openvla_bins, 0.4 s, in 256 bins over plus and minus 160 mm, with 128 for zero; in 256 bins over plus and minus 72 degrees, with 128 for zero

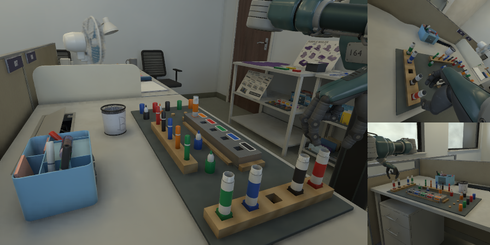R 277 32 406, -3 93 36, -96 -12 25, 36, tips 15 21 124, 24 72 125, 7 73 126, -10 40 66, -22 39 59. Base. Camera 304, 3 -93 -36

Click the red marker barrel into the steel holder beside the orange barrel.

127 129 129 128 128 128 97 128 128 128 128 128 128 128 128 128 128 128 128 128 128 128 128 128 128
